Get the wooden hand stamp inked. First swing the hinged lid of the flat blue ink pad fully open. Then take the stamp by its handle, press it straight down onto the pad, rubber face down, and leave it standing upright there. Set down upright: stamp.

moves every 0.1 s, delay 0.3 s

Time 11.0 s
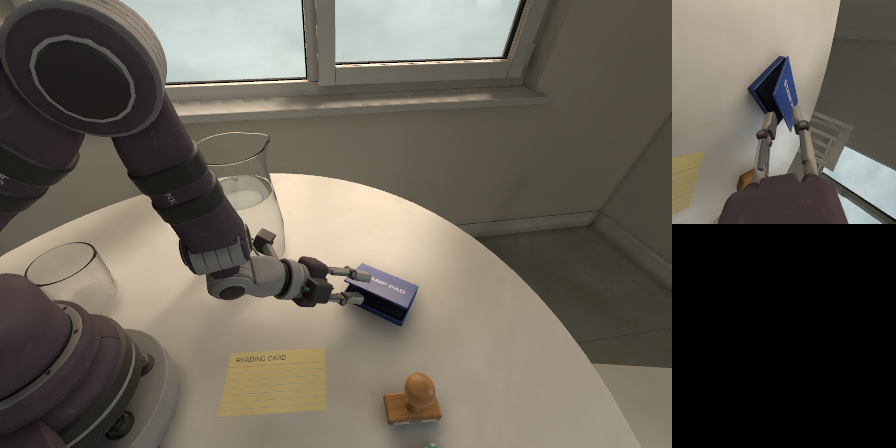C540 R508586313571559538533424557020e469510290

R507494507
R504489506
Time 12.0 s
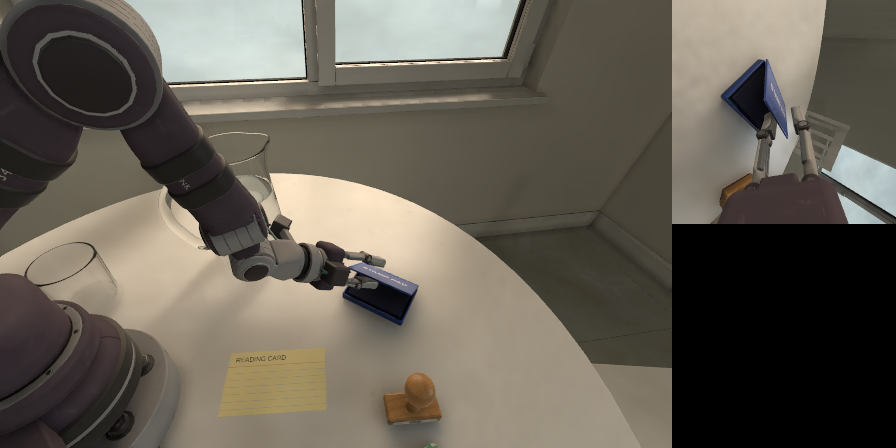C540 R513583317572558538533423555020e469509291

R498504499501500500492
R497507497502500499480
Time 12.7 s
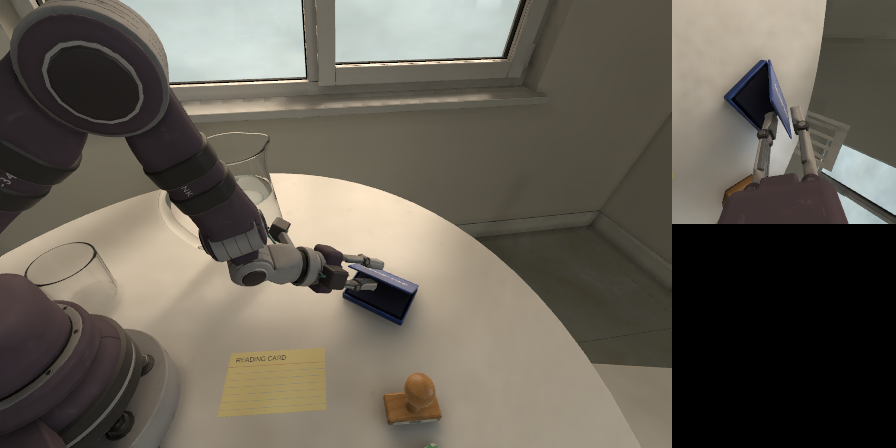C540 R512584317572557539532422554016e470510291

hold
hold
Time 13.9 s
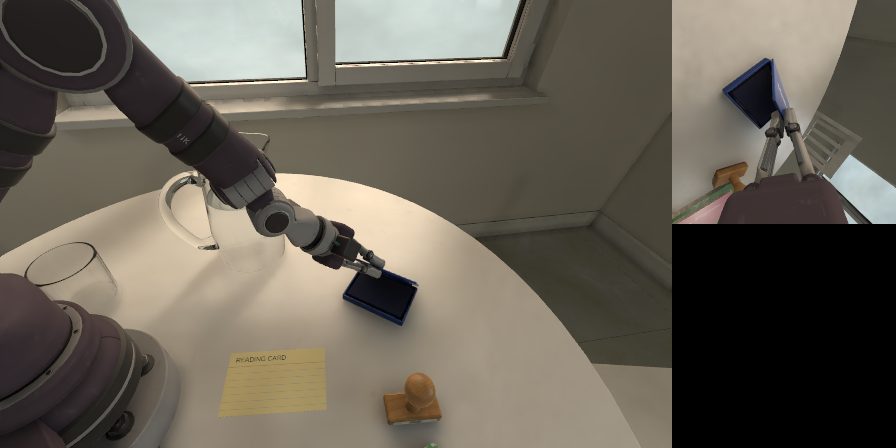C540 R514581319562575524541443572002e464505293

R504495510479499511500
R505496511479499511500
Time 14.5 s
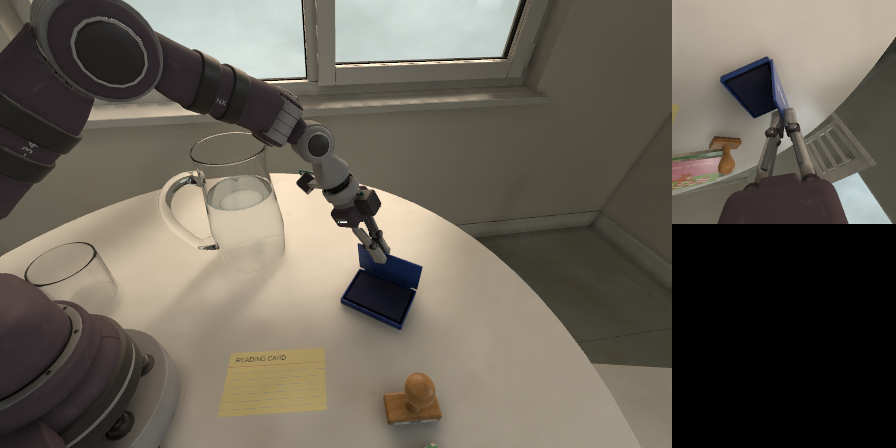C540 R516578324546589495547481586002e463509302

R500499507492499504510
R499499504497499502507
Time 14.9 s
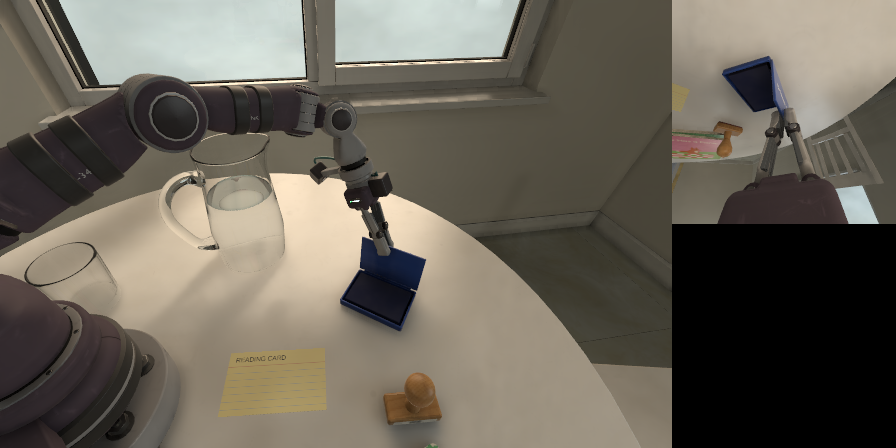C540 R518578327537591478548502588002e463524311

hold
R501495499
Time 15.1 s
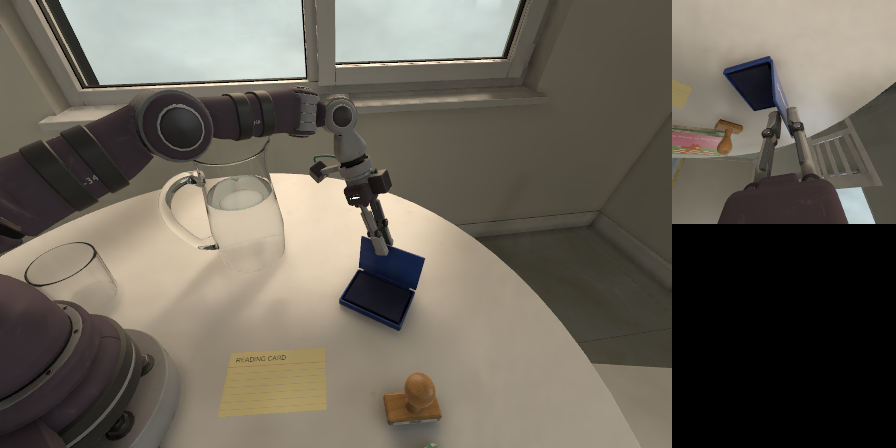C540 R517577328536591477547504588012e463527312

R502487498500500500487
R502485498
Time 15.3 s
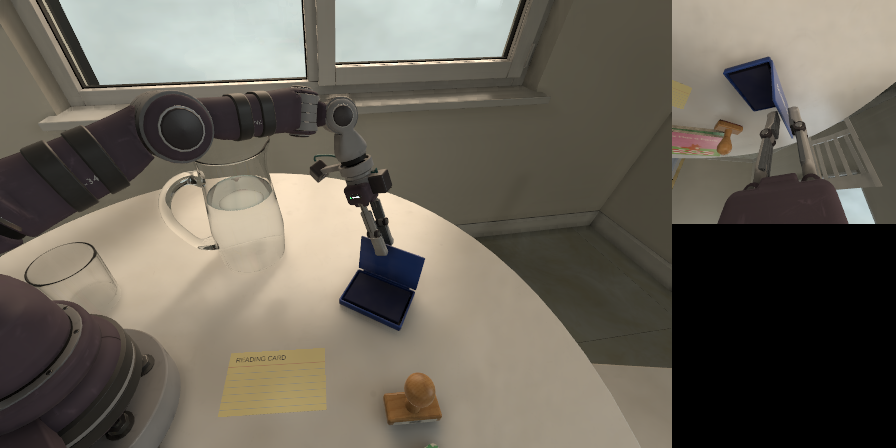C540 R517577328536591477547504588013e463527312

hold
R501495499
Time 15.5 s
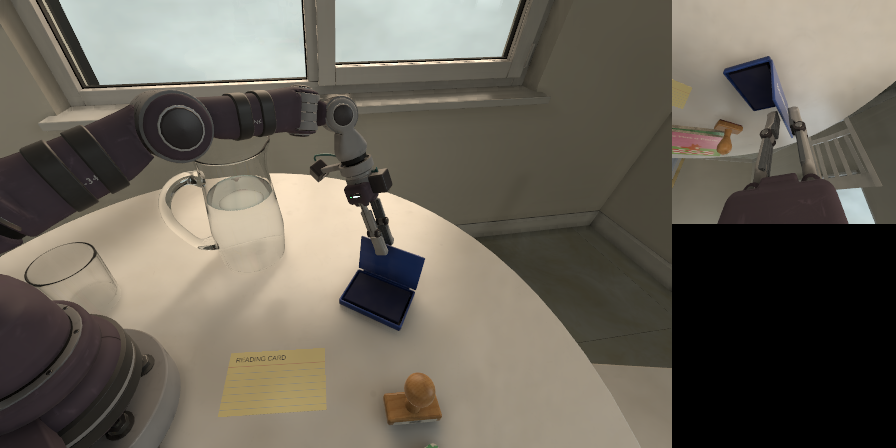C540 R518577328536591477547503588012e463527312

hold
hold
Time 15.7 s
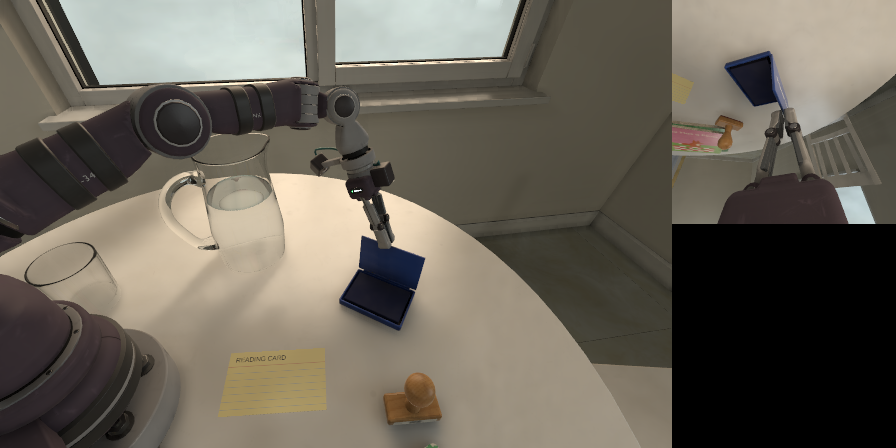C540 R518574327536591477547503588002e463526311

R500500500
R500502500
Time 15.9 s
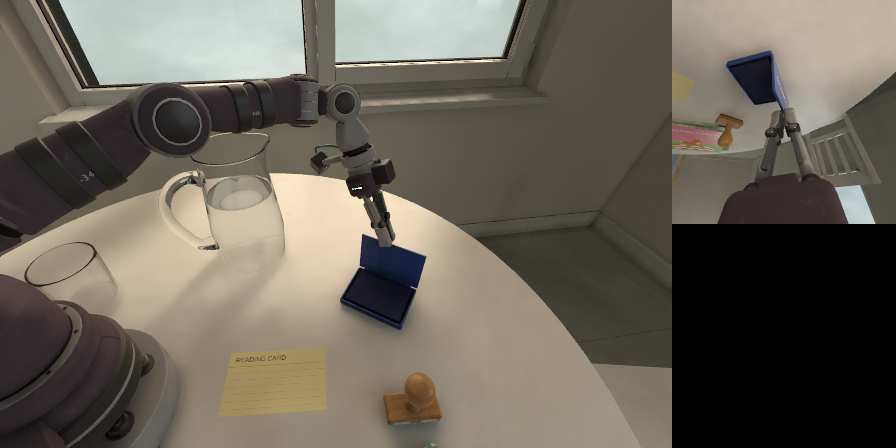C540 R518573327536591477547503588002e463525311

R500504500
R501505502501500499500
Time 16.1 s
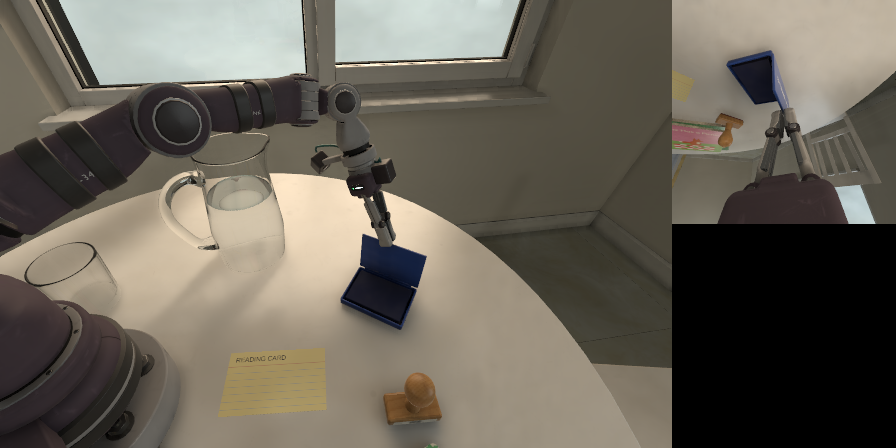C540 R518573327536591477547504588002e463525311

R503504505503500498500
R504502507504500497500
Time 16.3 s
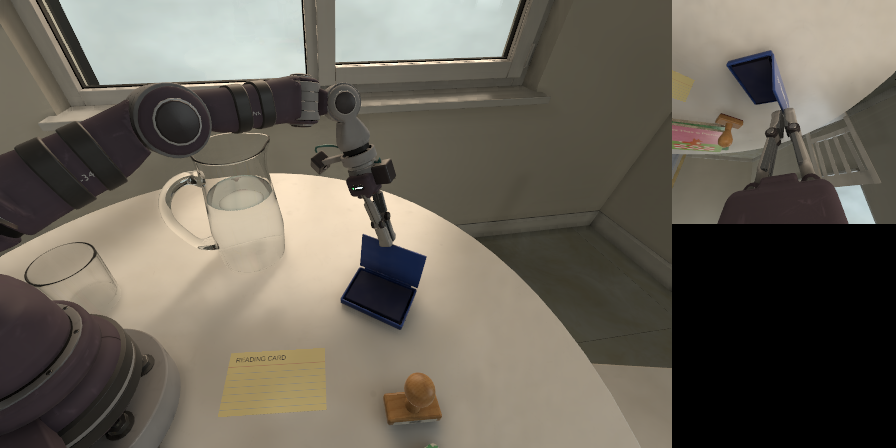C540 R518574327536591477547504588002e463525311

R505502508505500497500
R505502509506500497500
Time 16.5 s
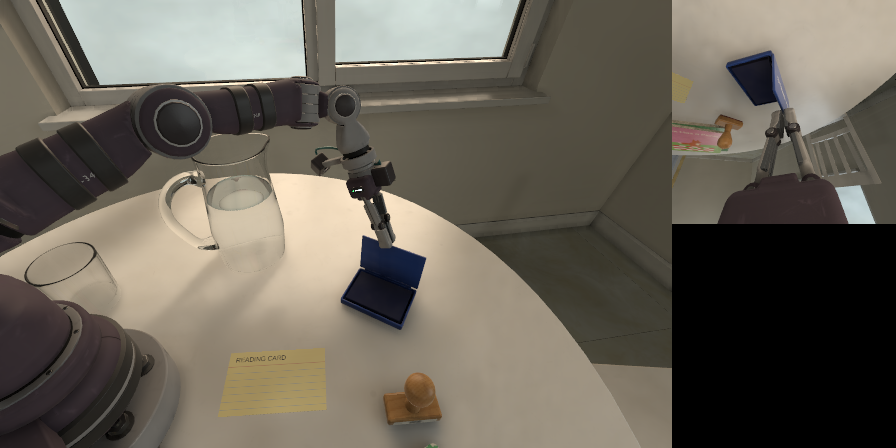C540 R518574327536591478547503588002e463526311

R505503509506500497500
R505504509506500497500
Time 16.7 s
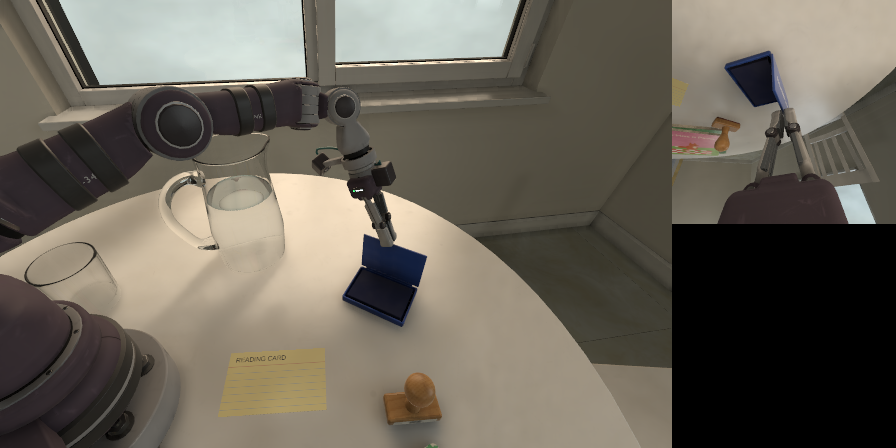C540 R519575329537591480547500588002e464526311

R504505509505500497500
R503505507504500498500
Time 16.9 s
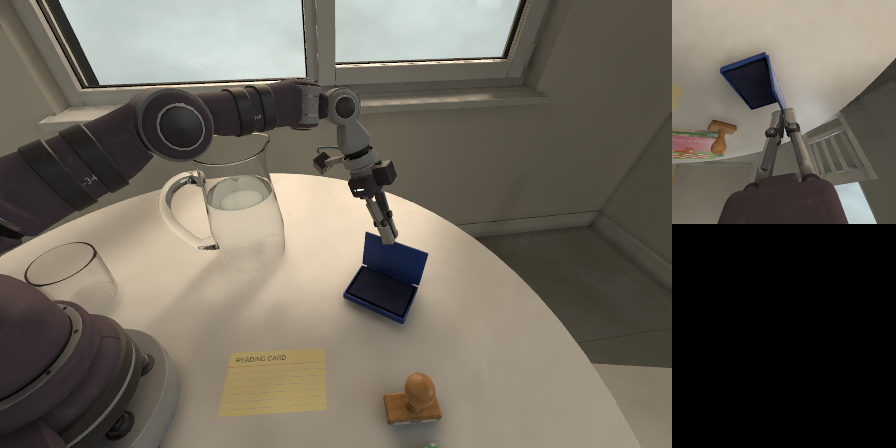C540 R520575330539590483547496588001e464526311

hold
hold
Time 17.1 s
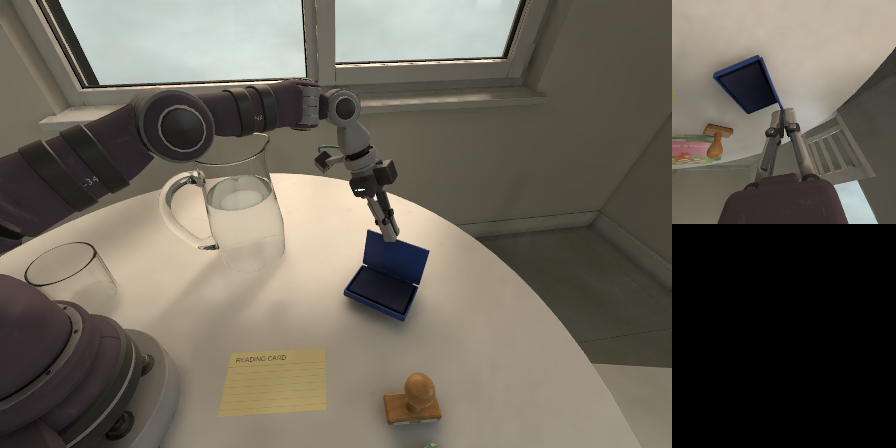C540 R520575331541590486547493588001e464526311

hold
hold
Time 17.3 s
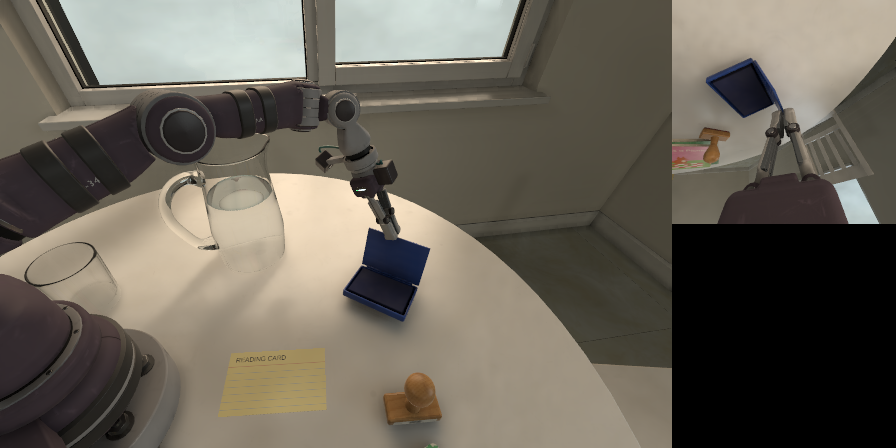C540 R521575333542590487547490588000e464527311

hold
hold
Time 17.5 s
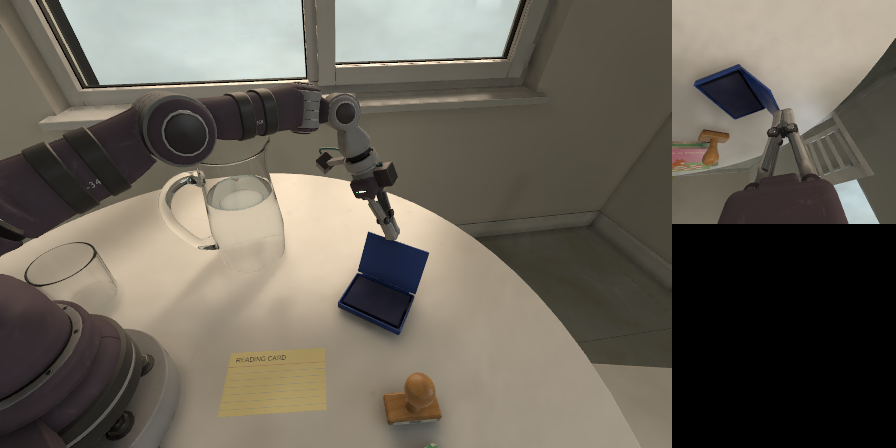C540 R521576333542590488547490588000e464527311

hold
hold
R500501500
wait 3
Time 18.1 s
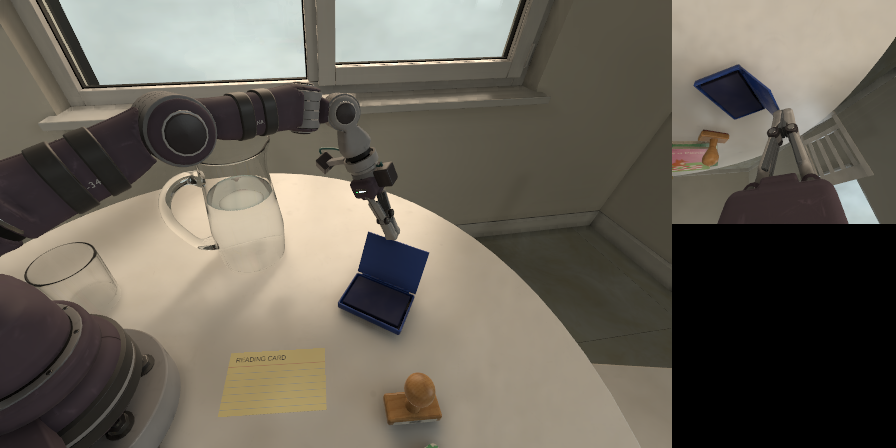C540 R521576333542590488547490588000e464527311

hold
R499492499500499501500
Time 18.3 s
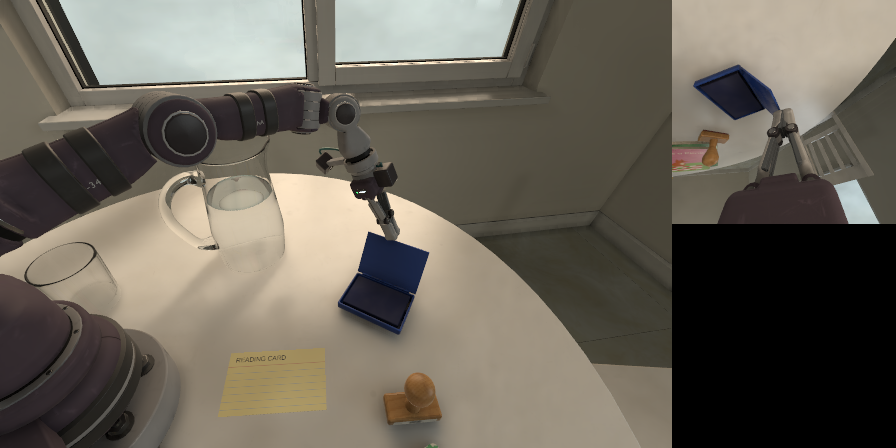C540 R521576333542590488547490588000e464527311

R498483497500498502500
R500472487500495504500
R504466475500492507540
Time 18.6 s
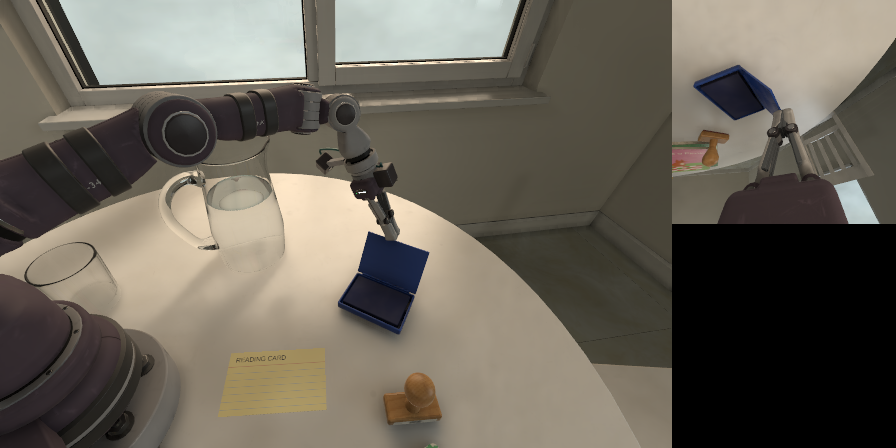C540 R521576333542590488547490588000e464527311

R509466459500490509540
R512470447500490509540
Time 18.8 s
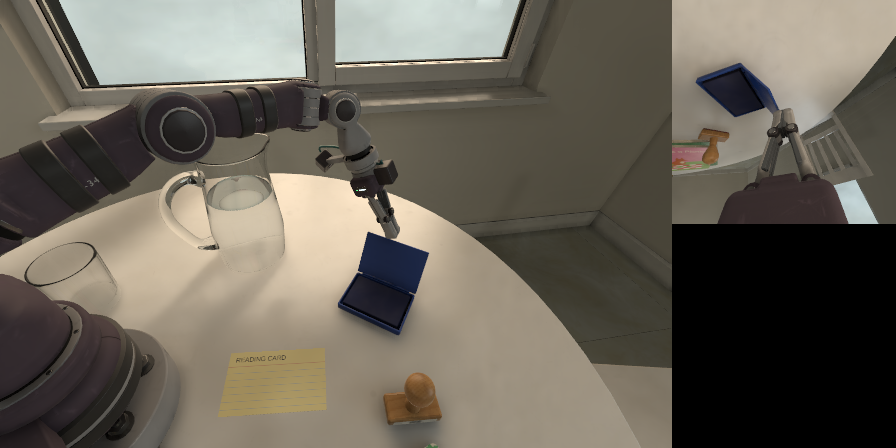C540 R521574333541590488546490588000e464526311

R511477438499491508540
R509483434499492507540
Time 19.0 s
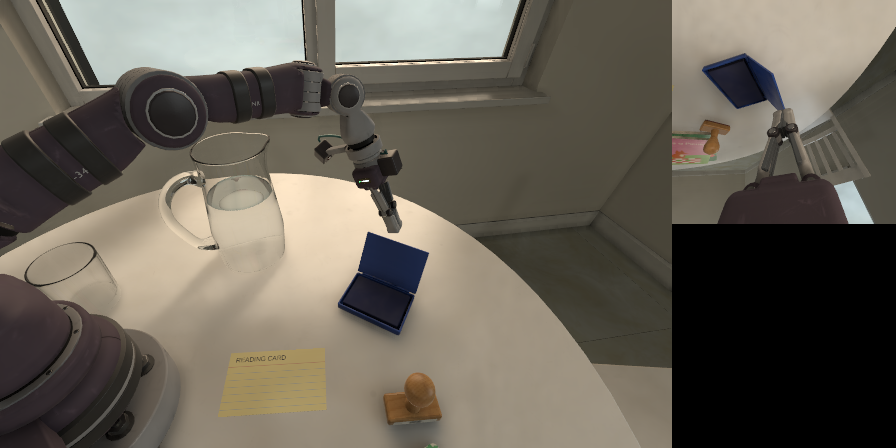C540 R521569330539592490544491590000e464521308

R506490432499492507540
R503496431499492507500
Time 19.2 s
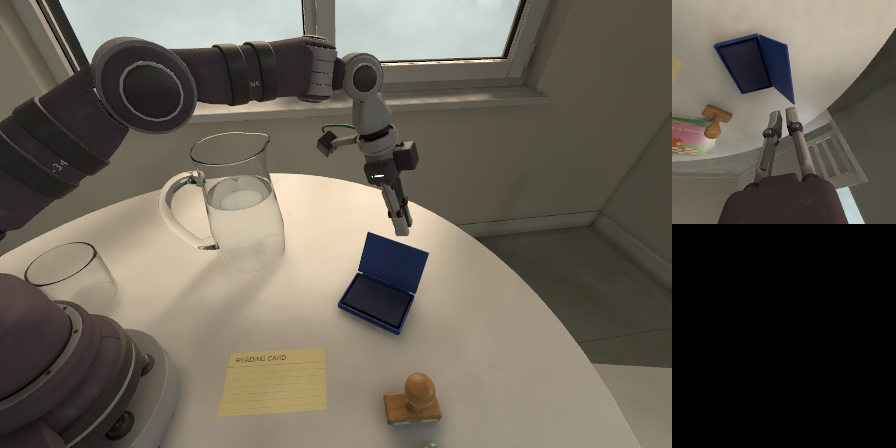C540 R523564322534594492539493592011e466515303

R499502431499493507500
R495508435499493507500
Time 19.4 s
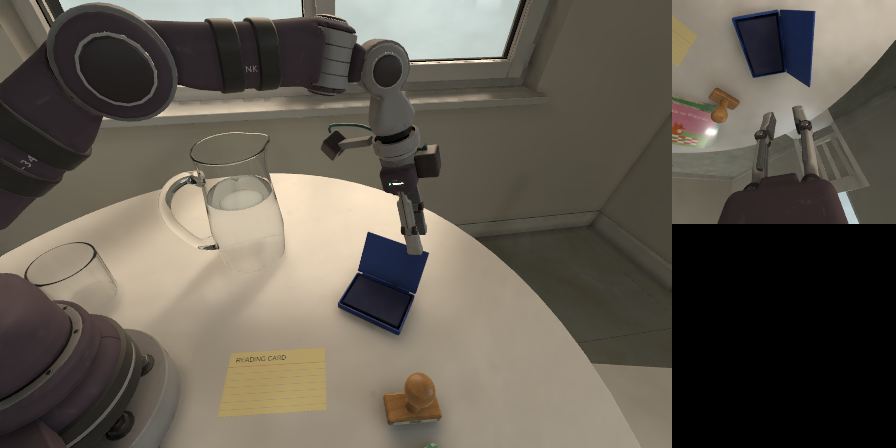C540 R525560312531595494534495594028e467510297

R491515445499493507500
R488521457500493506500
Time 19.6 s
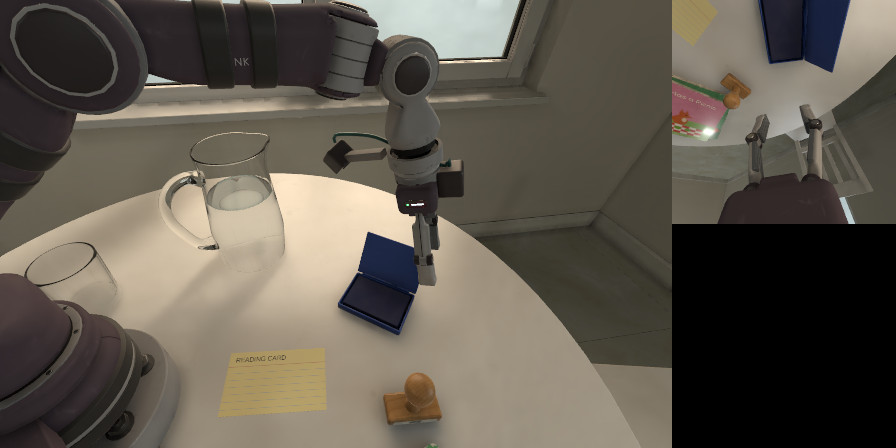C540 R526559301528596495530497595046e467507290

R487524473500494505500
R488523486500495504500
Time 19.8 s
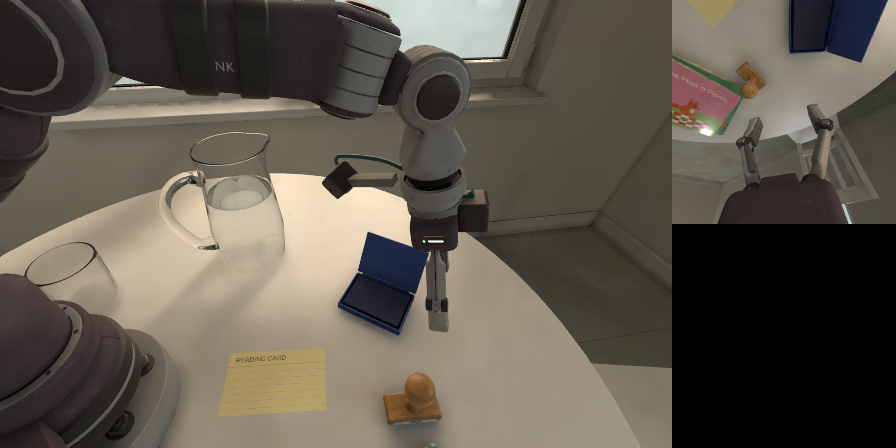C540 R525560290524597496526498596059e467505285

R492516495499497503500
hold
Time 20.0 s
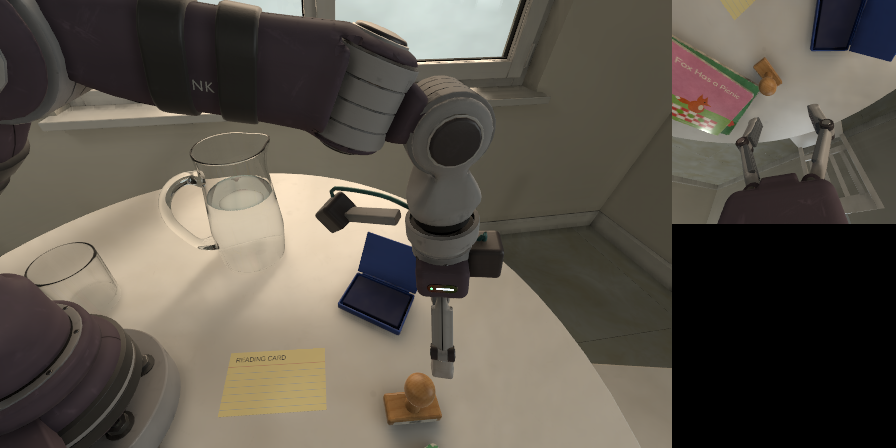C540 R523563282521598496522499597059e468505281

hold
hold
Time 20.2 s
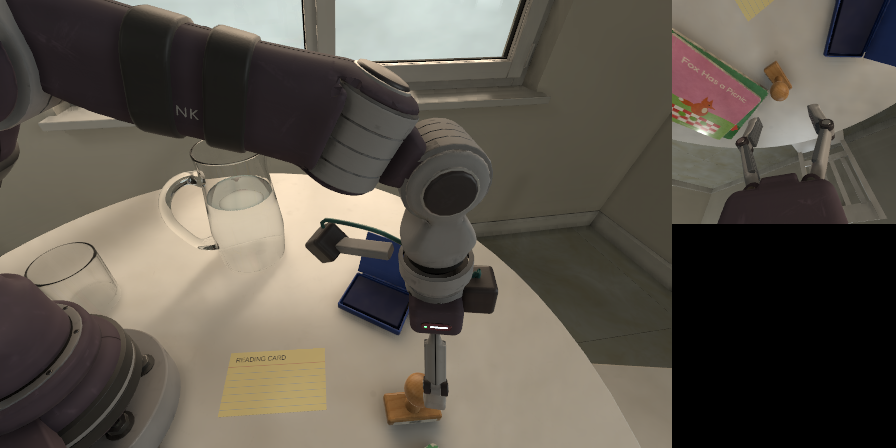C540 R521567279519598497519499598059e468505279

hold
R501514500
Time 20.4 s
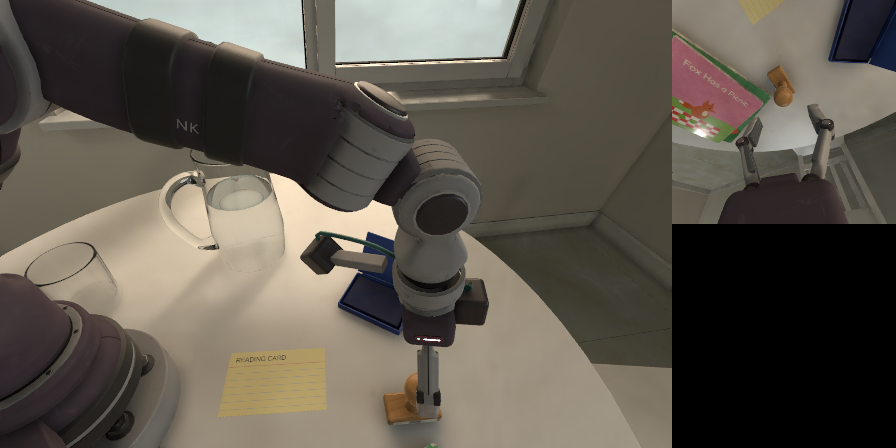C540 R520569278517598497518500598059e468505279

R503527500
R504535499
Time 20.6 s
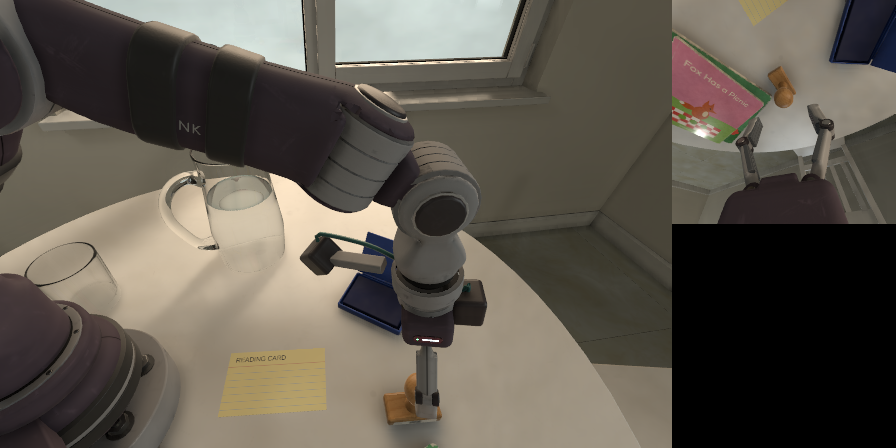C540 R520569278517598497518500598059e468505279

R504533499
R503527499
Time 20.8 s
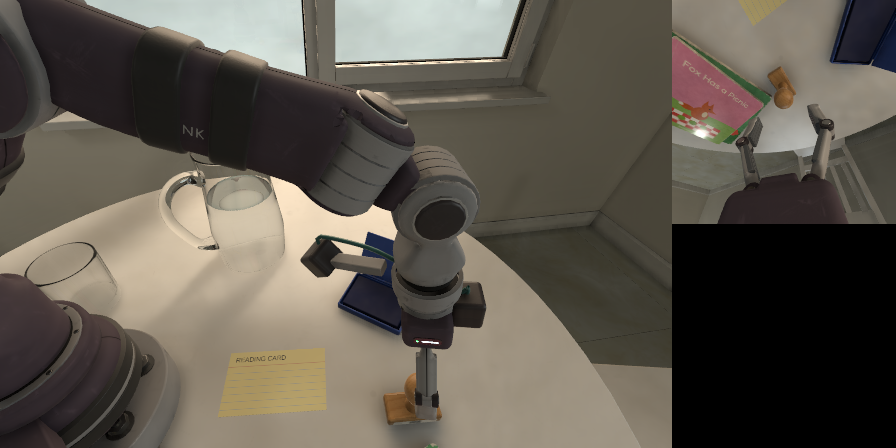C540 R521571278517598497518500598059e468505279

R503521499
R502513500
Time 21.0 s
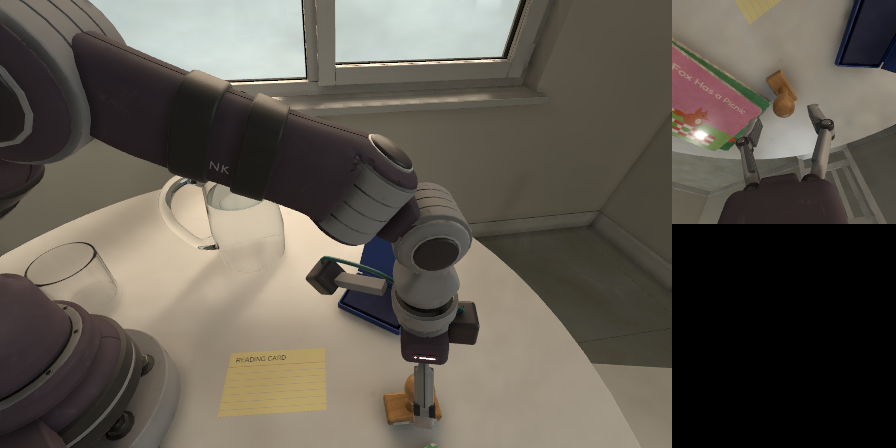C540 R521577278517598497518500598059e470508279

hold
R500502500
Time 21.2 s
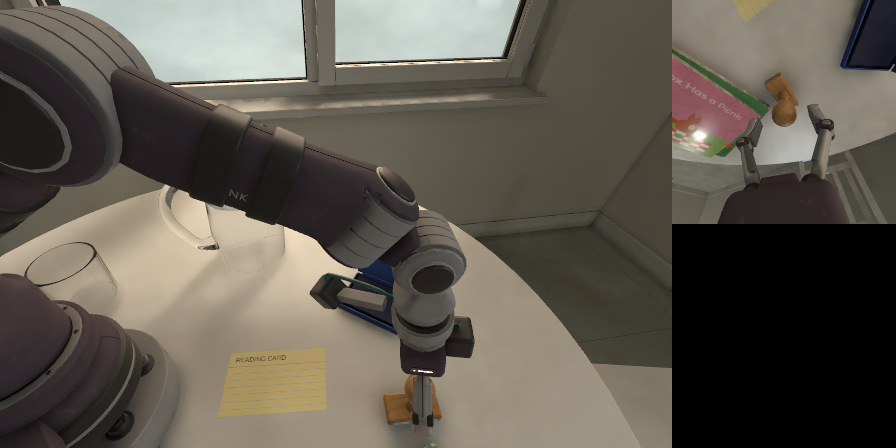C540 R522581278517599497518500598059e472510279

R500501500500500500460
hold
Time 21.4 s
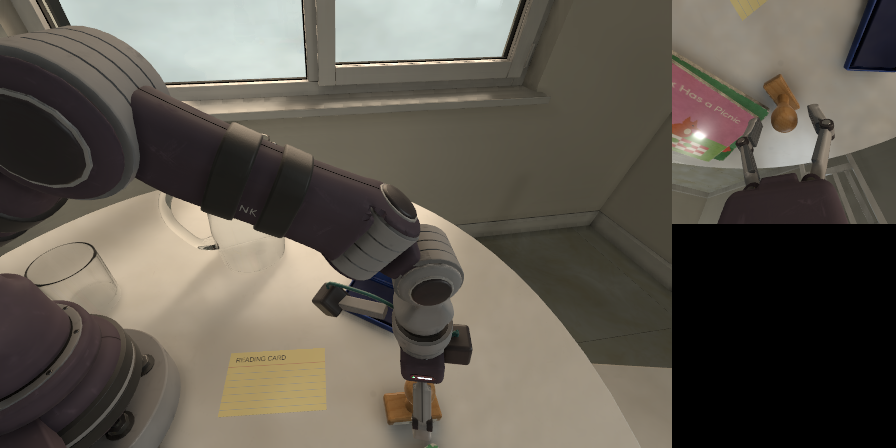C540 R522584278517598497518500598059e473512279

R500500500
hold
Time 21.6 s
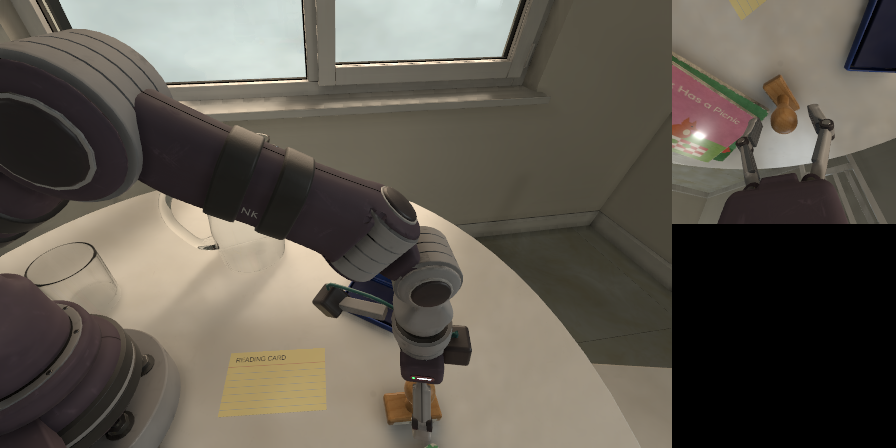C540 R522584278517598497518500598059e473512279

hold
hold
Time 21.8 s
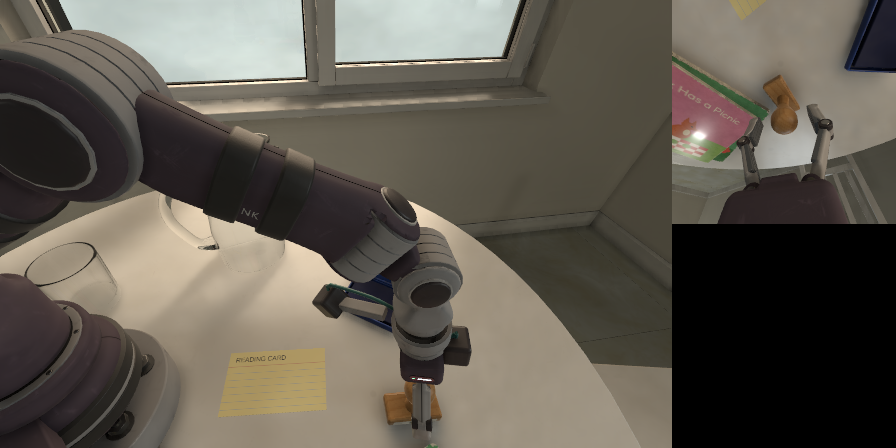C540 R522584278517598497518500598055e473513279

hold
hold
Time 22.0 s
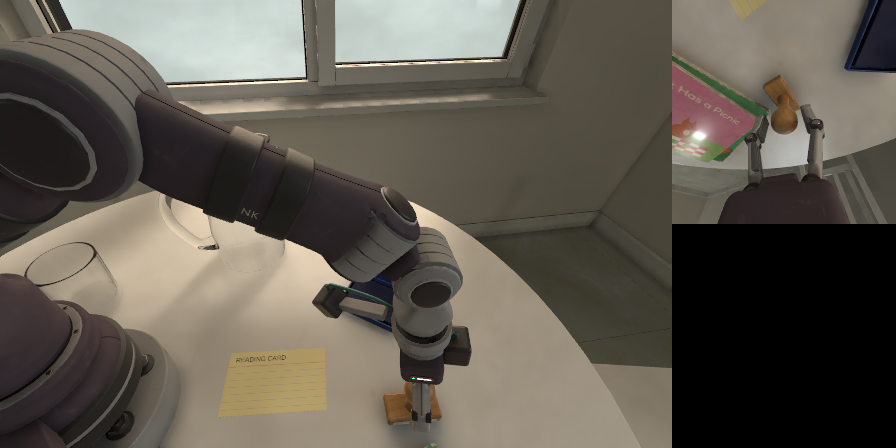C540 R522584278517598497518500598039e473513279

hold
hold
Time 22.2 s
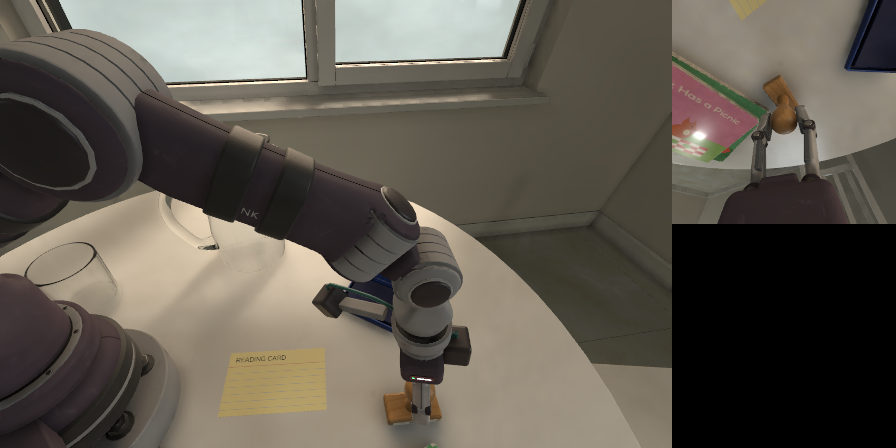C540 R522584278517598497518500598029e473512279

R500490502500502500500
R499481506500504500500
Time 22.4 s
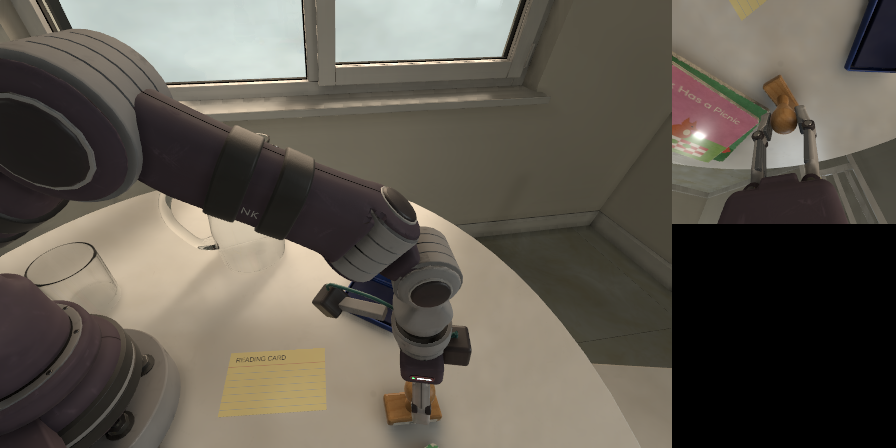C540 R522584278517598497518500598029e473512279

R497471519500510500500
R495467533500516500500
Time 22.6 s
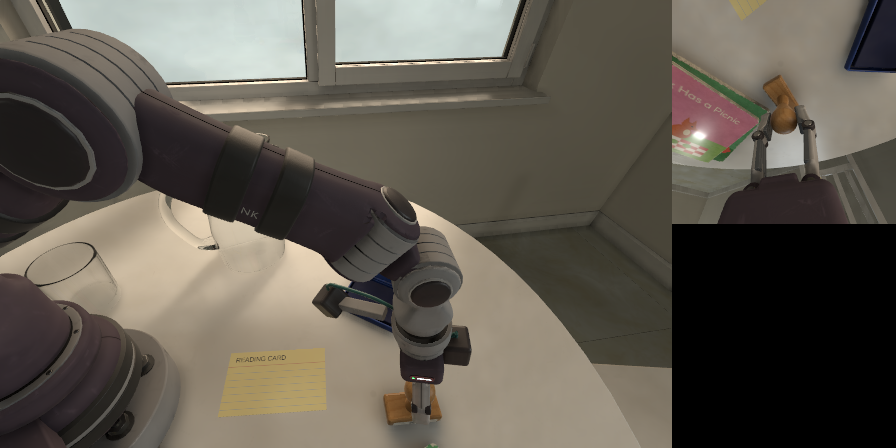C540 R522584278517598497518500598029e473512279

R492471547500520500500
R491478557500522500500
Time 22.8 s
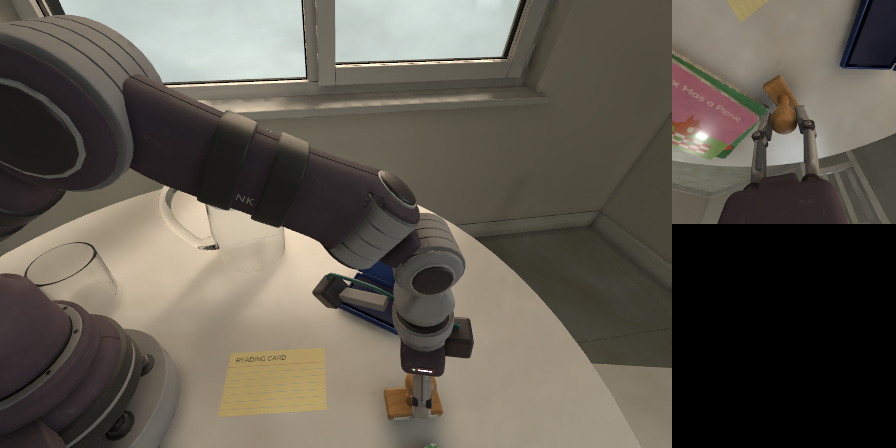C540 R522580279517598496521500598029e472511279

R489489561501522500500
R490497561501521500500
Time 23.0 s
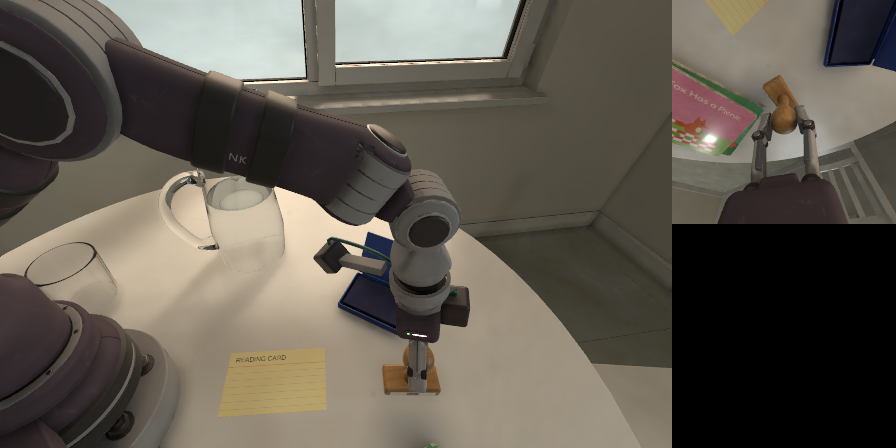C540 R521575285517598494530500596029e471509281

R490505555501520500500
R492510546500519500500
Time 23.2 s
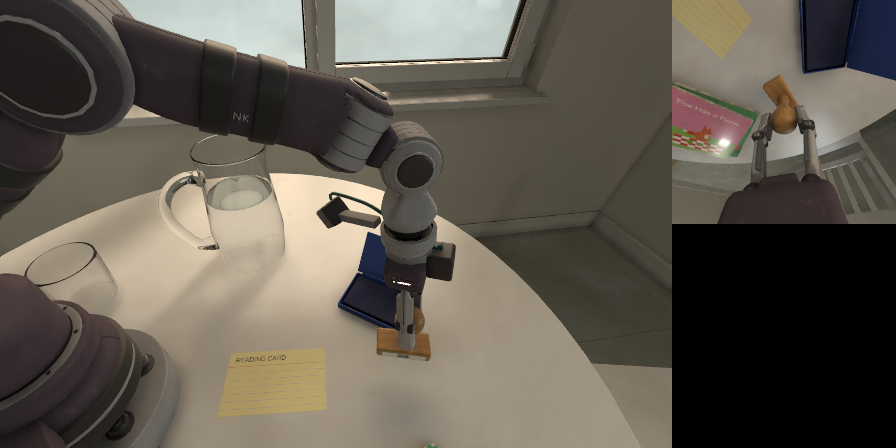C540 R520572294516598492541501591029e469508286

R494514534500517500500
R496515522500514500500
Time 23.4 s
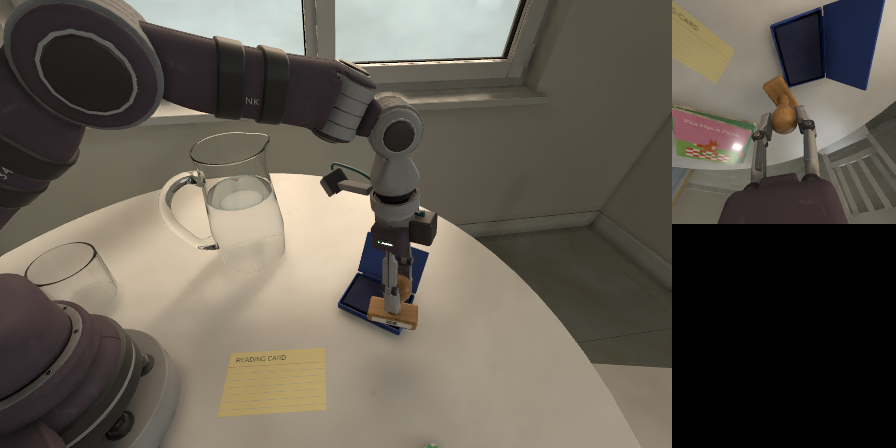C540 R518571304515598491552500586029e469509291

R498511512
hold
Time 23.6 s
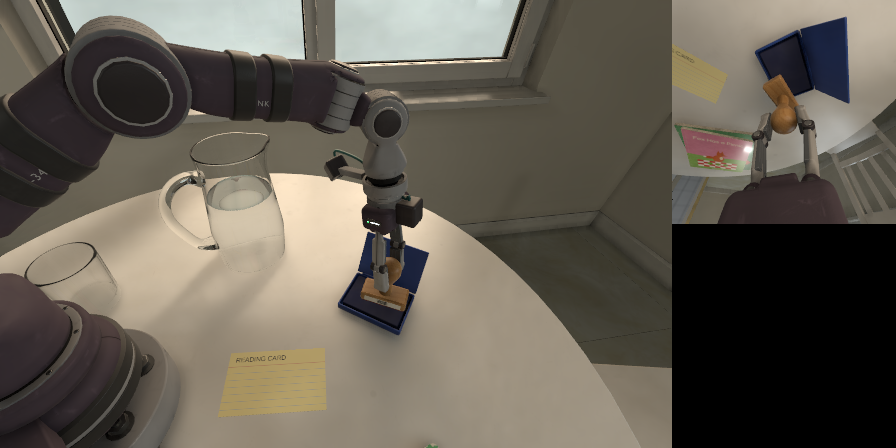C540 R517573311514598489560501580029e469513296

hold
hold
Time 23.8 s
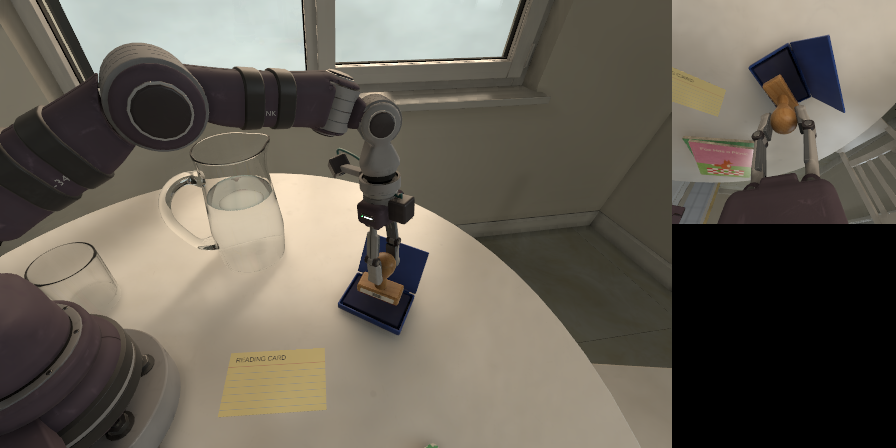C540 R516575314513598488567501575029e469517300

hold
R500505500
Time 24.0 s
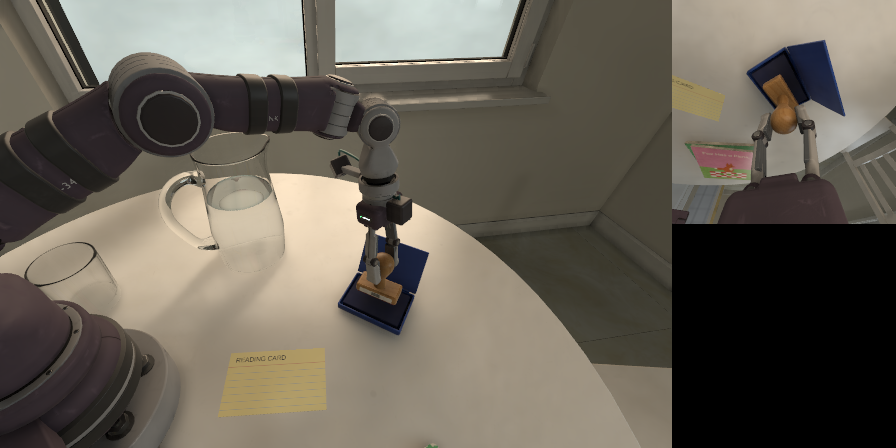C540 R516576315513598488568500573029e469519301

R500509500
R500511500
R500510500
